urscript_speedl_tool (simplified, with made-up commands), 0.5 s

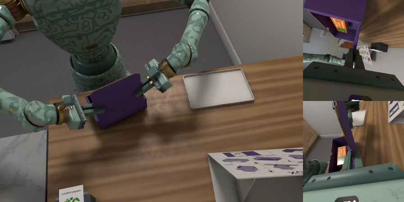R -191 730 402, 77 50 40, 46 -1 -89, 8. L -64 729 470, -79 50 -36, 43 1 -90, 6. Base. Camera 876, -1 86 51, 100 2 0

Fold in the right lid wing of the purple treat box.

right: speedl(in_tool([0.000, 0.000, 0.000, 0.00, 0.00, 0.00]), a=5)
right: rq_move(251)
left: speedl(in_tool([0.004, -0.018, -0.007, -0.03, 0.00, -0.01]), a=5)
left: rq_move(115)
set_base([0.000, 0.000, 0.000])
